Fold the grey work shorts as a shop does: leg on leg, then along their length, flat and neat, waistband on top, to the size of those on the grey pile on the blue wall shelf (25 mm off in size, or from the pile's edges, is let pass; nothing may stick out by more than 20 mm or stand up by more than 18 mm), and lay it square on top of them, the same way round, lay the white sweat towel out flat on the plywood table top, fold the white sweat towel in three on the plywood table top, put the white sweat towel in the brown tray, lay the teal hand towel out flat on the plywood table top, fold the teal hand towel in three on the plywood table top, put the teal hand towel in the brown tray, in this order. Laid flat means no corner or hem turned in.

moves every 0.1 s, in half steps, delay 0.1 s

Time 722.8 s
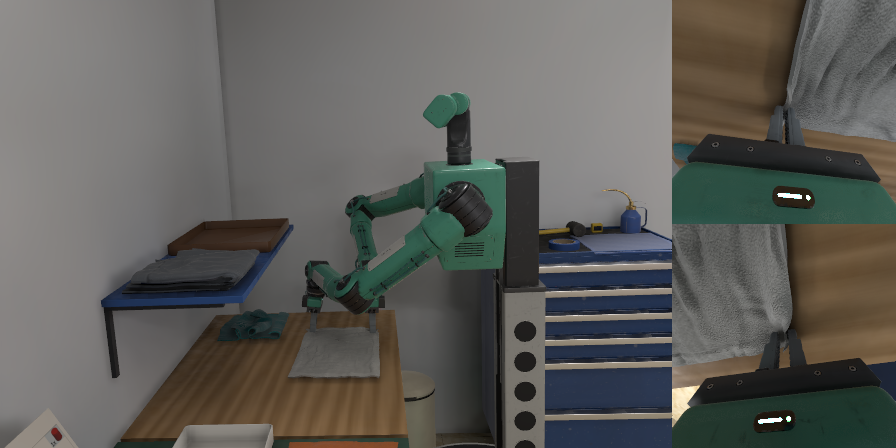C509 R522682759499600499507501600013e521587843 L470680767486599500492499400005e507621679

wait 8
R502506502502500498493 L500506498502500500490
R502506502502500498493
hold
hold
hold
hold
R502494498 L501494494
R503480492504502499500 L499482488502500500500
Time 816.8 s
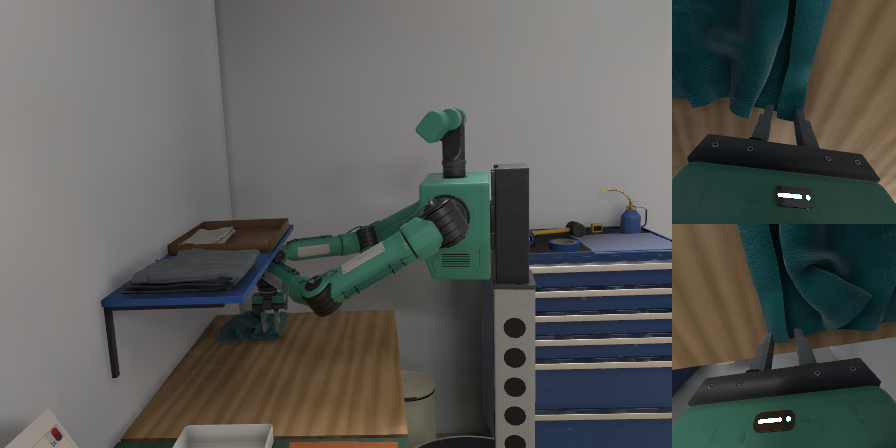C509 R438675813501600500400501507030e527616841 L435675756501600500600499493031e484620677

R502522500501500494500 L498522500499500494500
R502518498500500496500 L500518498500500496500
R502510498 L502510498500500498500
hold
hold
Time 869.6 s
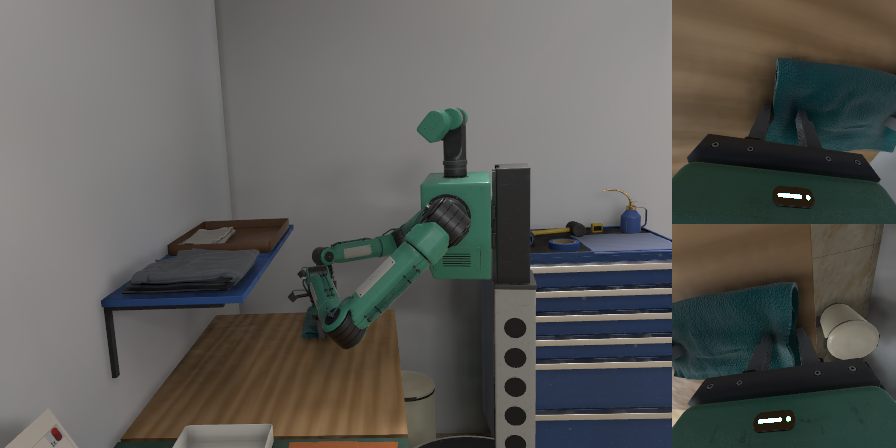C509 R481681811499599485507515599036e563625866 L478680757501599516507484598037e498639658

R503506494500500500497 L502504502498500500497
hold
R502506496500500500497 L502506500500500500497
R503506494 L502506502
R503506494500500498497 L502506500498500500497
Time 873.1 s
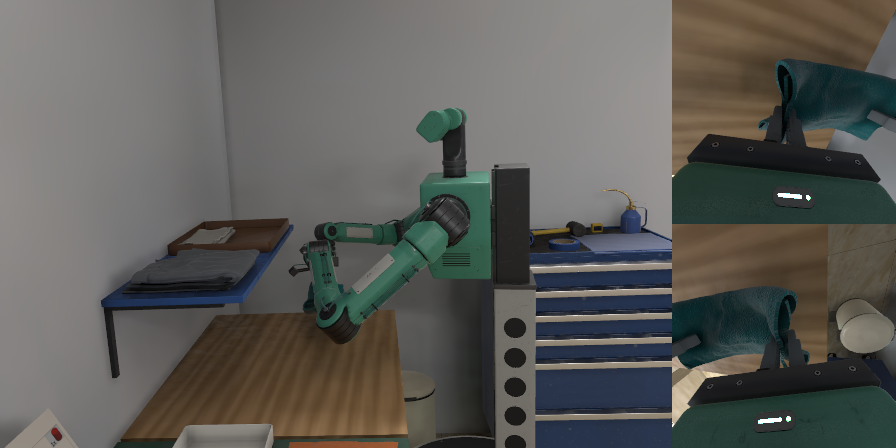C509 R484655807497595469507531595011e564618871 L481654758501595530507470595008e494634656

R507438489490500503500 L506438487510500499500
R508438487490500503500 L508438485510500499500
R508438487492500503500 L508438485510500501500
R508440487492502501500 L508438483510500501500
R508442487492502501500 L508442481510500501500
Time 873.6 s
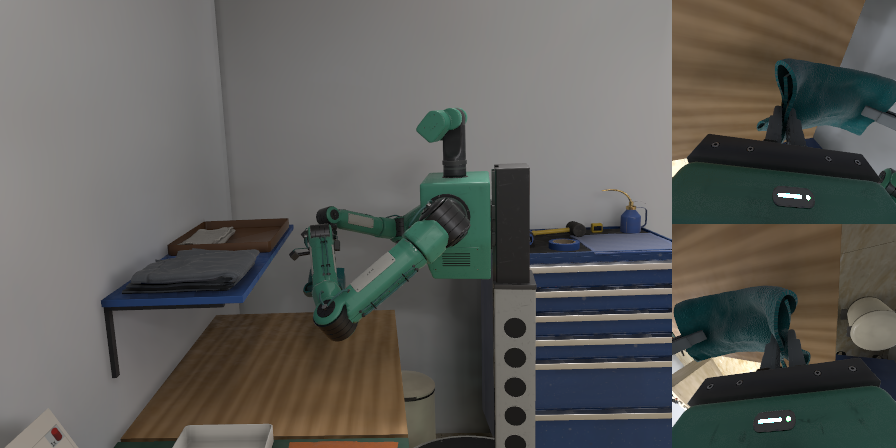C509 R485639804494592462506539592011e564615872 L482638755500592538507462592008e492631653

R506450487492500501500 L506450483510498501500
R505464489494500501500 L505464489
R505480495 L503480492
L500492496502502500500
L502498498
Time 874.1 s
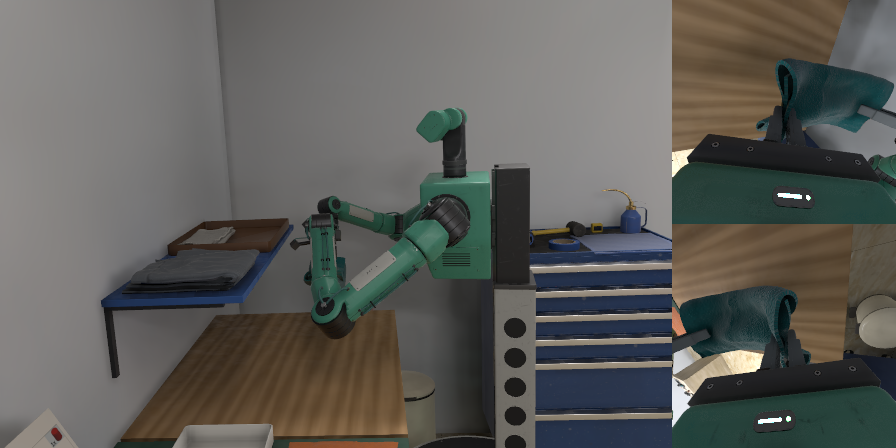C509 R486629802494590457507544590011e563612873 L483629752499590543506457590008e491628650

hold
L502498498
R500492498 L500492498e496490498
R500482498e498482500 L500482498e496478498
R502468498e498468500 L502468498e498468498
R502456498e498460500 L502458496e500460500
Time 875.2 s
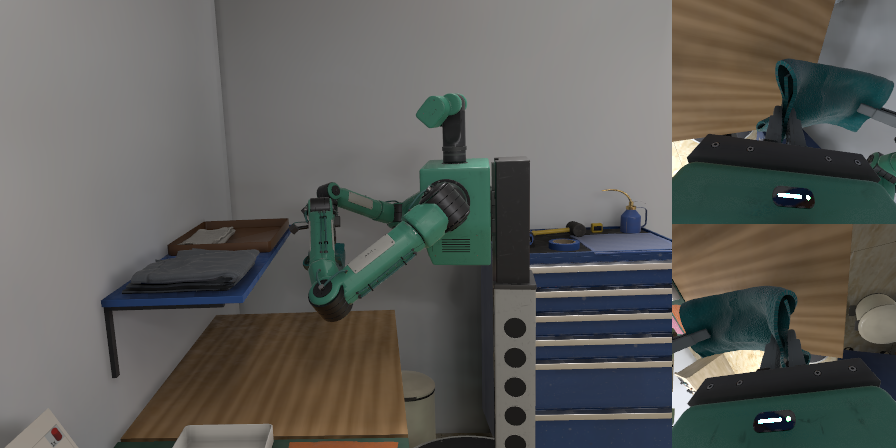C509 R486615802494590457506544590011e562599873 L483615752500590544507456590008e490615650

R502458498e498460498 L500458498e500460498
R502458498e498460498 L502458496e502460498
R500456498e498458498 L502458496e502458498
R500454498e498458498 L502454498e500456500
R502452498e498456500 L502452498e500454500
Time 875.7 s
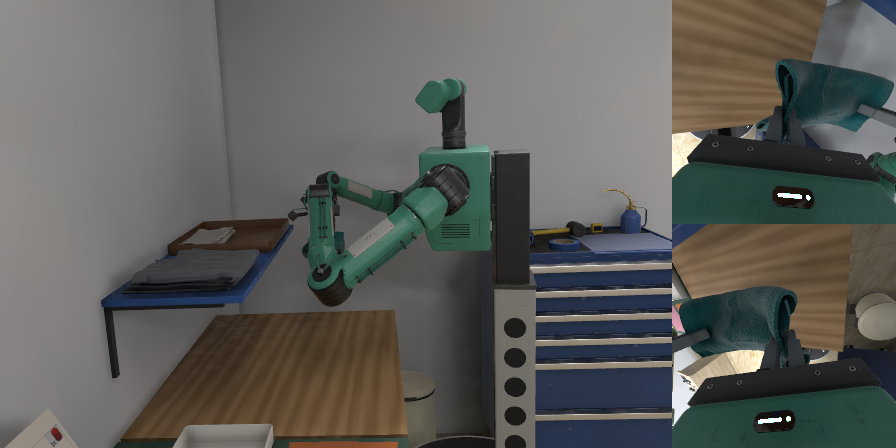C509 R486605802494590457507544590011e562588873 L483604752500590544507456590008e490604650

R502454498e498456500 L502454498e500456500
R502456498e498458500 L502456496e500458498
R502458498e498460498 L502458496e500460500
R502462498e500462498 L500462498e502462498
R502470500e502464498 L502470498e504464497
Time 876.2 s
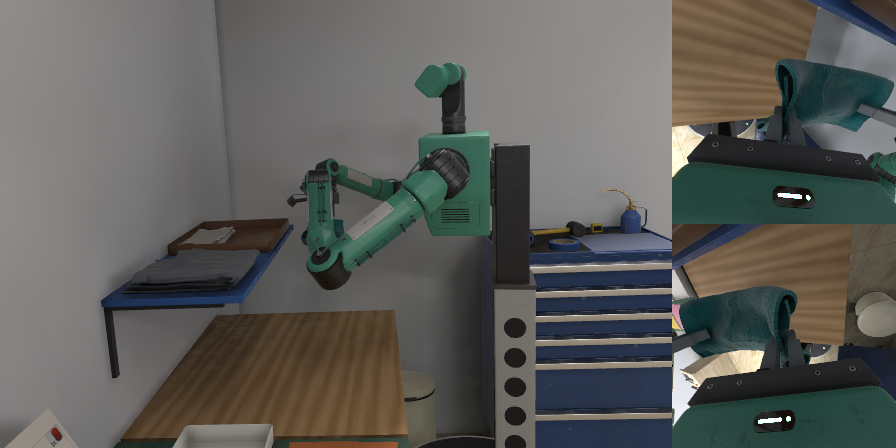C509 R486593802494590457507544590011e562577873 L483593752500590544507456590008e490593650

R502484500e502480498 L502484498e504480497
hold
hold
hold
hold
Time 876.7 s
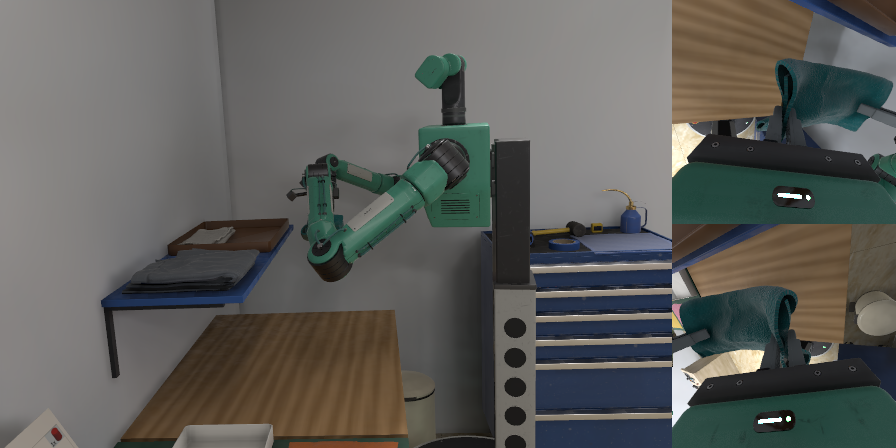C509 R486590802494590457507544590011e563572873 L483589753500590544507456590008e491588650

hold
hold
R502496498
R502490496 L503490494
R503472490498500502500 L504472486502500500500
R502452482 L503454478504498500500
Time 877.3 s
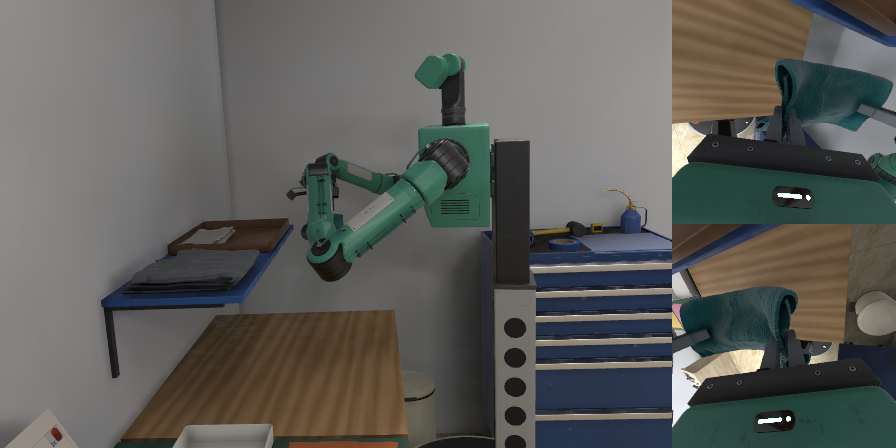C509 R486589802494590457506544590011e563572873 L483588752500590544507456590008e491588650

R499436476496500501500 L499438472504498500500
R495430471496500501500 L494430467506500501500
R491432471496502501500 L490432467506500501500e481456472
R486436470496502501500 L484438466e479442461
R480440469496502503500 L478440465504498502500e482448464
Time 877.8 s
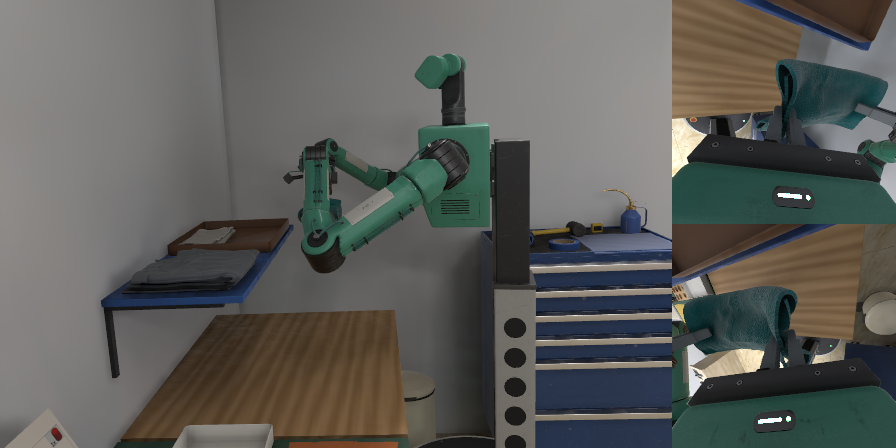C509 R484573796492588453506547588011e555568871 L481572745498588548506452588008e487581645

R472442468 L470444464504498502500
R458444465498502504500 L458446463504498502500
R446450463498502504500 L446452461
R440466466498502504500 L440466464502498502500
R437478472 L435478470501498504500
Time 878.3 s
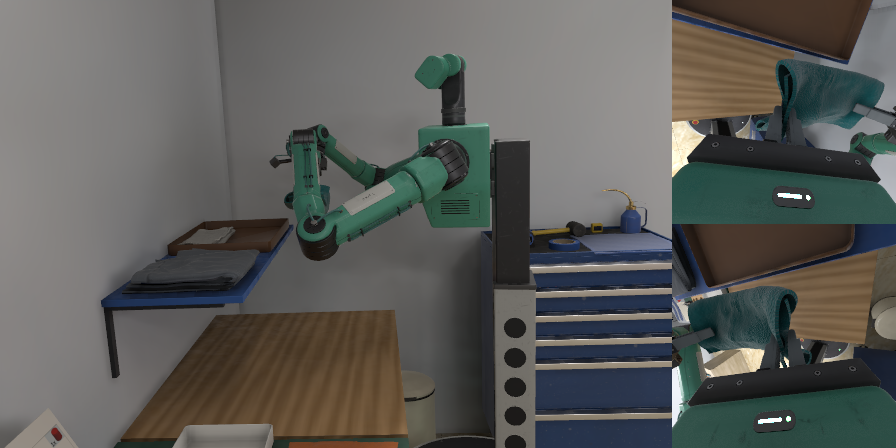C509 R473559787489586451506550586011e541563864 L471559736497587550506450587008e484570638

R434488478 L432490478
R431494484 L430496481
R427498485 L428498483
R425500485 L426498483
R427498487 L426500483
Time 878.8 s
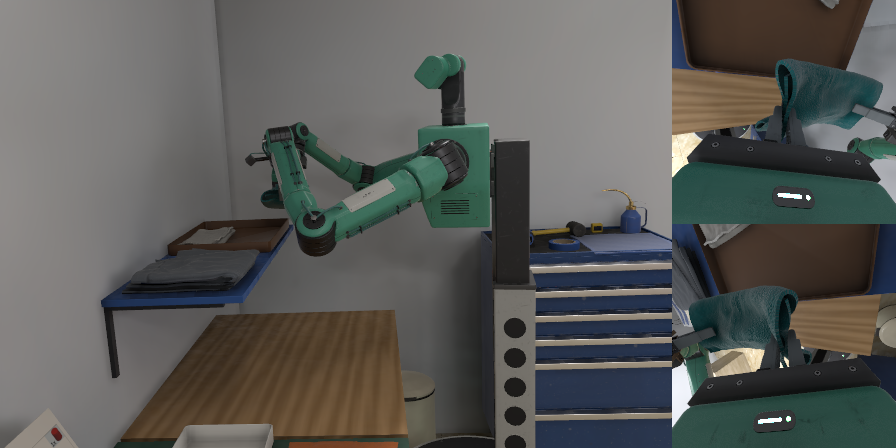C509 R455557782489586451506550586011e529559854 L453557731495586550506450586008e484567635

R429502489 L429504485
R433510490500500500500 L433512490500500500500
R436522492500500498500 L434522492500502498500
R436534496500500498500 L434534494
R442540499500500498500 L442540495498500498500
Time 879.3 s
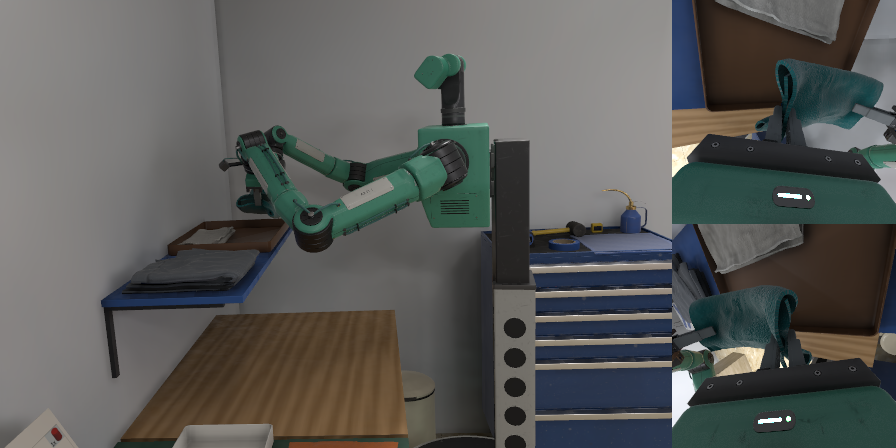C509 R437561779490586450506550586011e519554843 L434560728497586551506449586008e482564638

R456536501 L456538497498500498500
R472524501500500500500 L472526499
R490510503 L490514501
L500504500
hold
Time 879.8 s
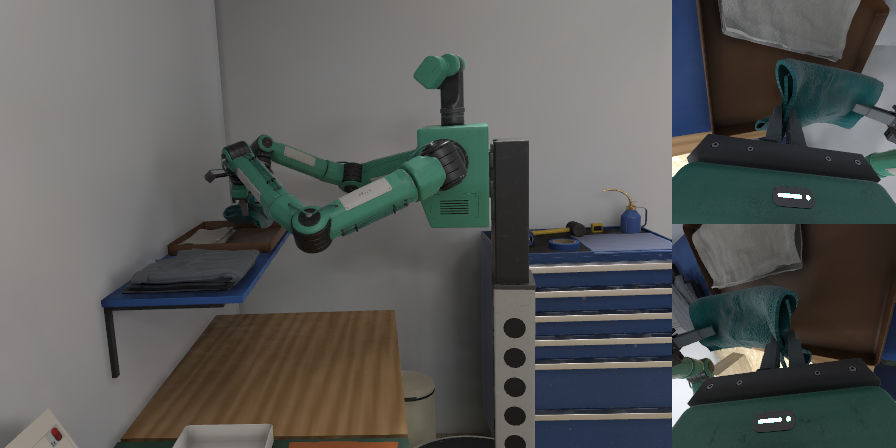C509 R428567778491586450506550586011e515554836 L425567728498586550506450586008e481565640

hold
hold
R502508502 L502508500
R502518502498500500500 L502518500502500500500
R502526502496500500500 L502526500504500500500
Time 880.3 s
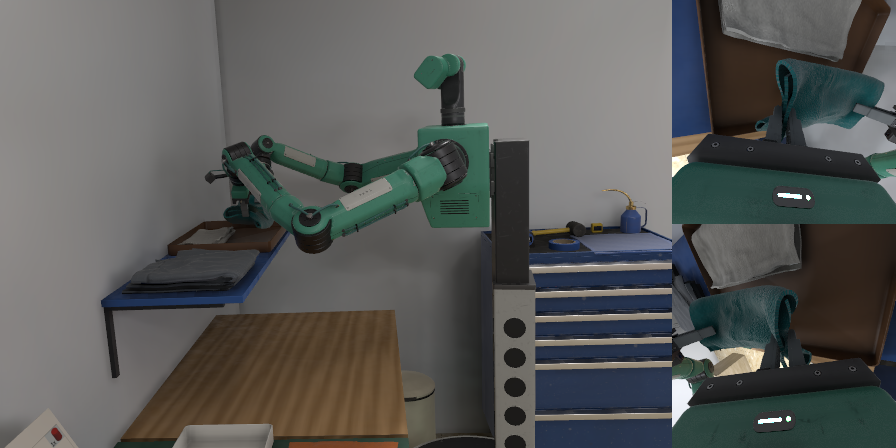C509 R428569778491586450506550586011e515554836 L425568728498586550506450586008e482566640

R502530502494500501500 L502530498506500501500
R502534502494500501500 L502534498506500499500
R502534502494500501500 L502536498
R503534504494500499500e506516501 L502536498506500499500
R503534504492500499500 L502534498508500499500
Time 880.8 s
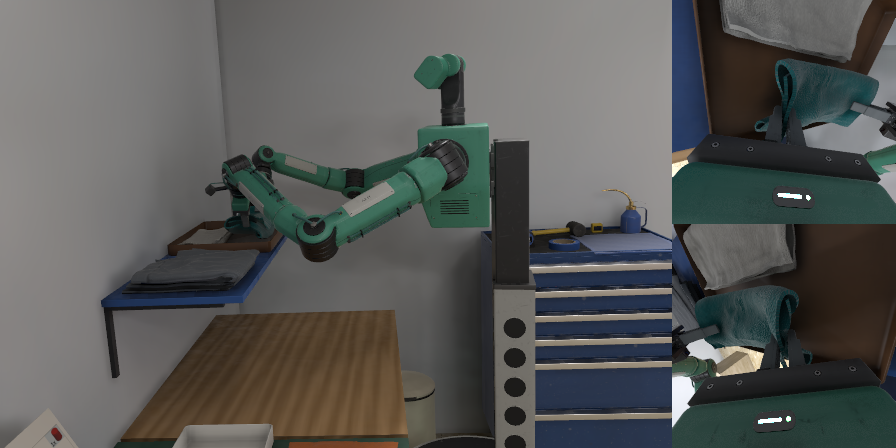C509 R428577778491584446505555584011e517560836 L425577728499584554505446584008e484571638

R503534506490500499500 L502534496510502499500
R503534506490500499500 L503532494510502499500
R501526506492500499500 L503528494508500497500
R503520506494500499500 L502520496504500499500
L502510496
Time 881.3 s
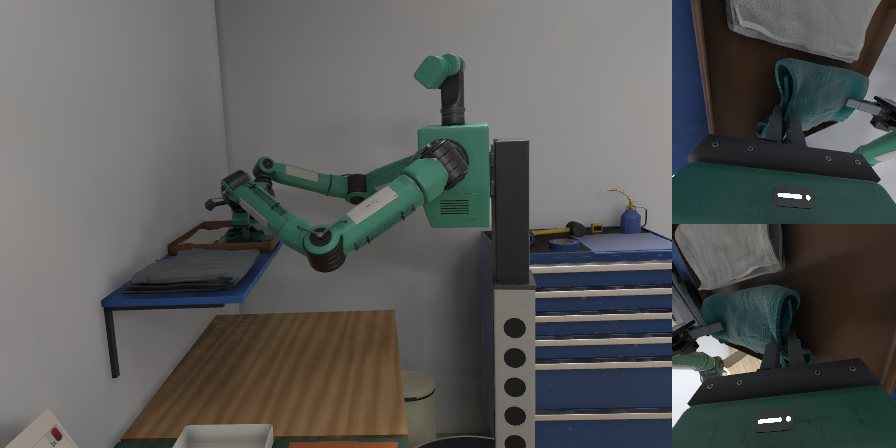C509 R428585779492579439506561579011e519565837 L425585727501579561505439579008e489577636

L502504496500500500500
R503500506500500500500 L502500496
hold
hold
R503500506500500500521 L502500498500500500523
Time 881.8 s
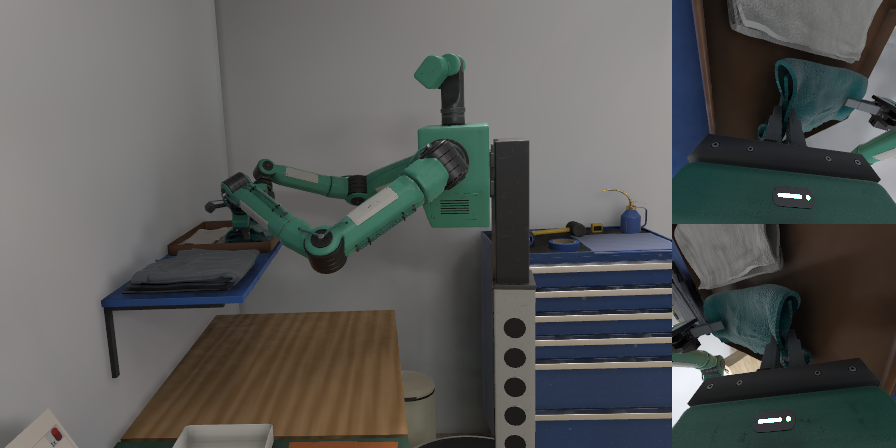C509 R428586779492578438505562578011e520566837 L425585727501578562505438578008e489578636

hold
L502500498
hold
hold
hold
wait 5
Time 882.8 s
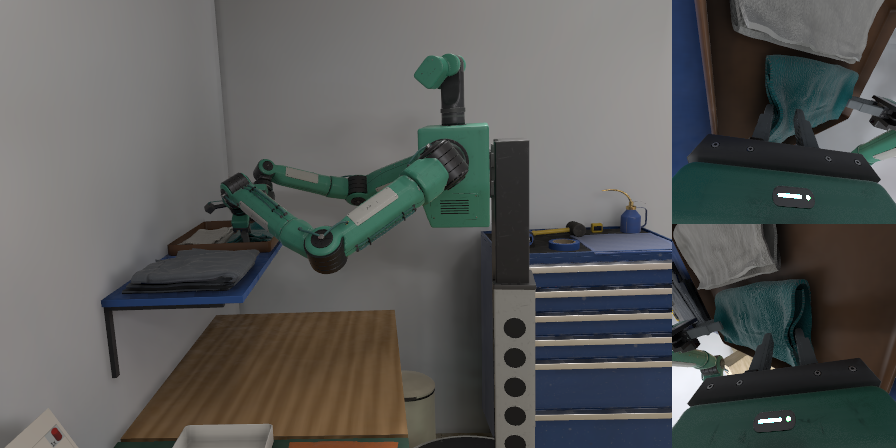C509 R428586780492578438505562578032e520566837 L425586727501578562505438578031e489578636

hold
R504498502 L504496502
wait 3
R505486509 L503488492
R506474517 L502476484
R507462525 L503462474
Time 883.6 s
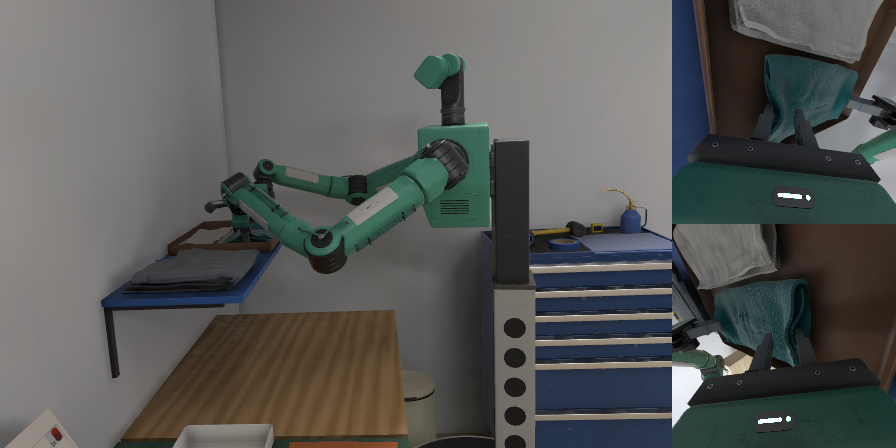C509 R428585780492578438505562578032e520566838 L425585727501578562505438578031e489578635

R507456529 L504454470
R506450531 L502450470
R509450529502500500500 L503450472498500500500
R511452522510502503500 L505454474491498505500
R516454514517504506500 L509454479483496508500
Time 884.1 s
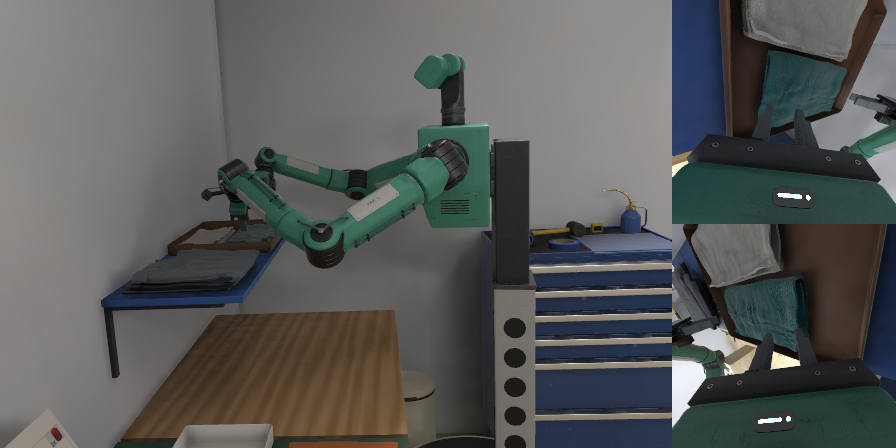C509 R429574788492579439505562578032e520561841 L425574719501579562505438579031e488573632

R521454511523506509500 L514454484479496509500
R525452511523506509500e505464523 L520452486478496511500
R529452510521506509500 L524454489478494511500
R529452510521506507500 L525456491479494509500
R527462507517504506500 L525462495483496508500
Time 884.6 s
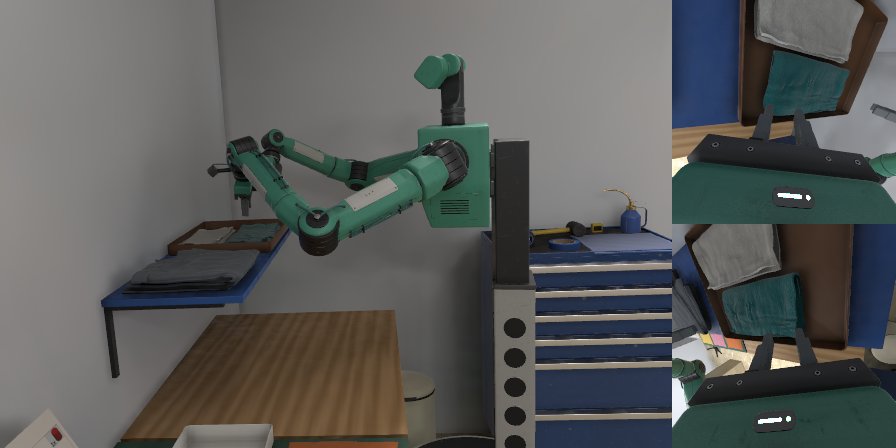C509 R434562791484588455506547588032e522553847 L428562715491588547506453588031e485564630

R521472507514502504500 L520472498489498507500
R512486503 L512486501494498503500
R504492499502500500500 L506494501
hold
hold
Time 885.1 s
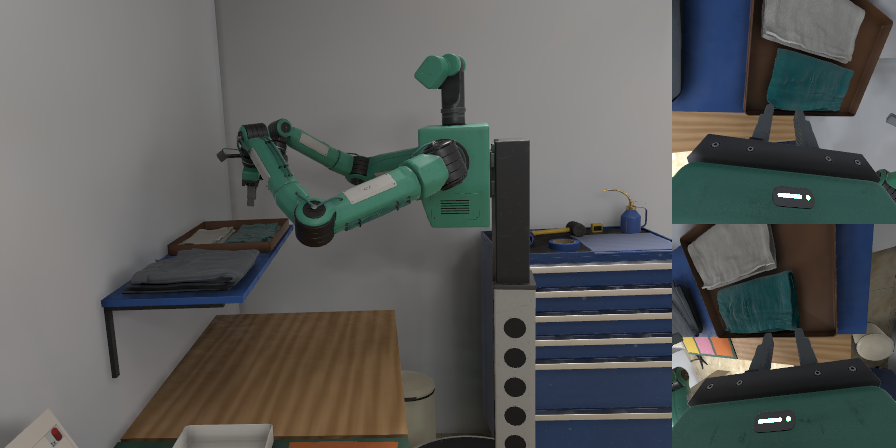C509 R438556792480591464507538592032e522549850 L432556714485591538506463593031e483559630

R524498503504500502540 L523498495498500502540e503494488
R548498506508502503540 L546498489493500505540e510482467
R569498509509502505540 L568496484491500507540e513474457
R581496510511502505540 L579496479489498507540e515478460
R585500512513502506530 L582498476487498506539e518472454
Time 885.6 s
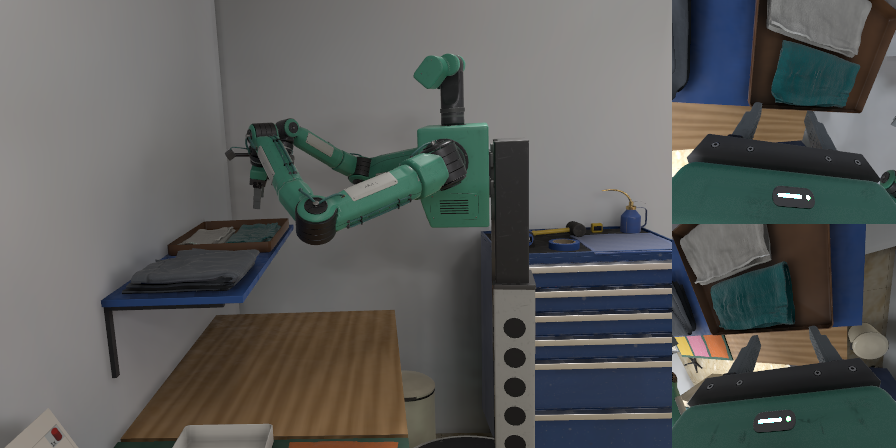C509 R445556793478592468507534594080e526550854 L439556712483592534507466594072e485556624

R583500512514502504500 L580498474487498504500e517468458
R579502512514502504500e538494539 L578500471487500504500e519470460
R579502512514500504500e545478546 L576504469487500504500e521466458
R581506514512500503500e547480544 L577506467489498507500e523472461
R581510514512502503500e544492536 L577508467489498507500e520482468
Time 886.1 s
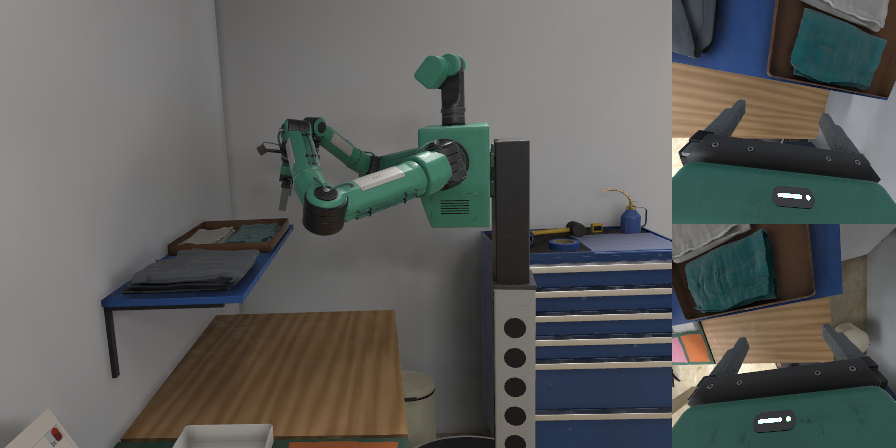C509 R466556796473594480507522597110e538549866 L460557705476594523507478597110e491548612

R579516514511502505500 L577514465487500504500e525472463
R575518513511500505500 L573516465487500504500e524472467
R561516512510500503500 L560514471491500505500e522484472
R545512510508500501500 L543512479494500503500
R524506505 L522506489
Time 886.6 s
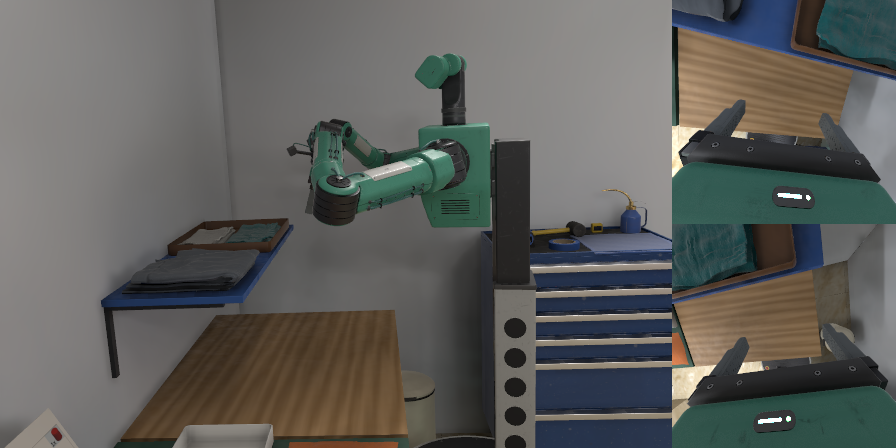C509 R486560799468594490507513599110e549548874 L478560696470594514507488599110e497542602

L509502495
hold
R502498500
hold
hold
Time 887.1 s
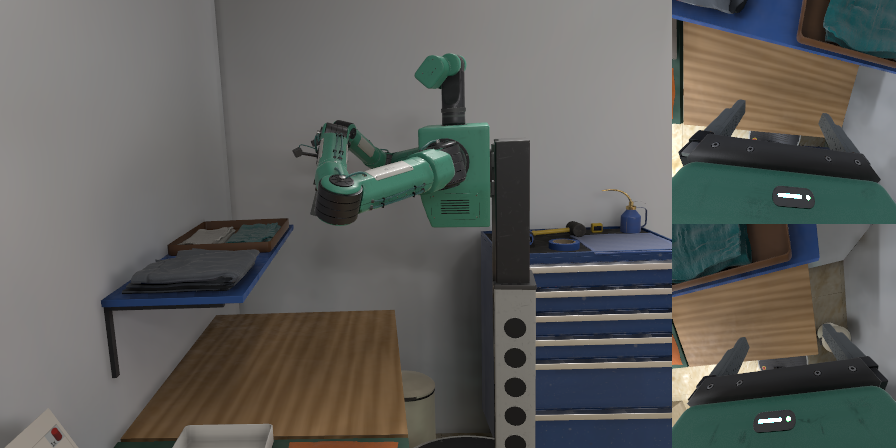C509 R488561800469595492507511599110e551548875 L481561695470595512507489599110e498542601

hold
hold
hold
hold
hold
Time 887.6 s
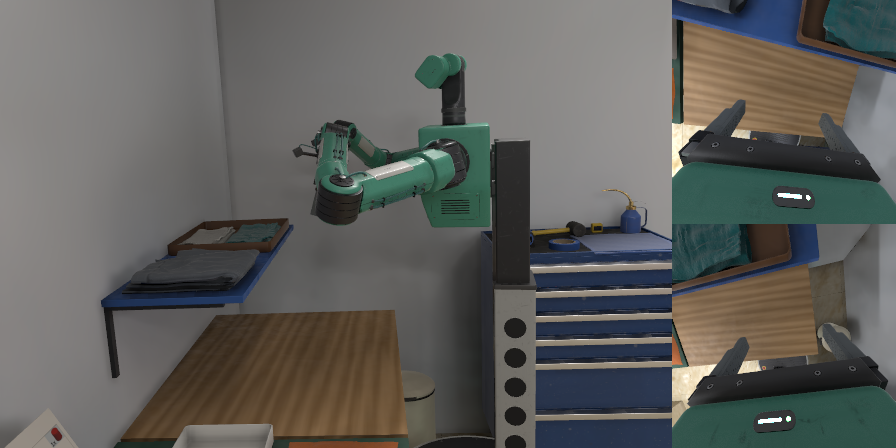C509 R488561800469595492507511599110e551548875 L481561695470595512507489599110e498542601

hold
hold
hold
hold
hold
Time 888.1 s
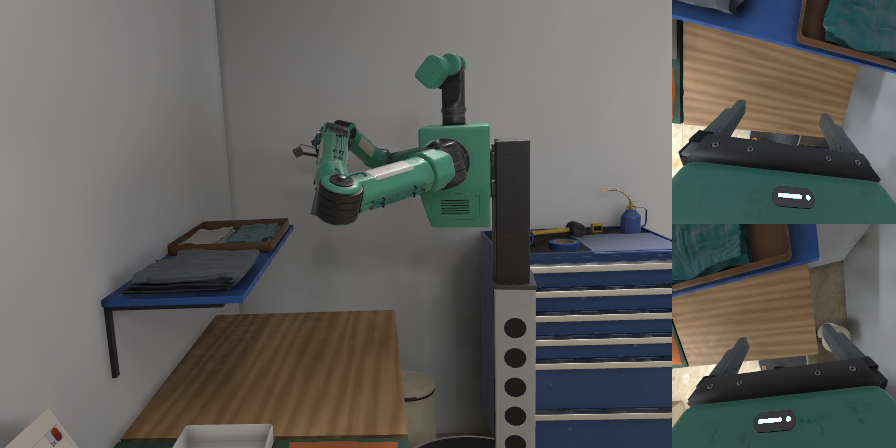C509 R488561800469595492507511599110e551548875 L481561695470595512507489599110e498542601

done
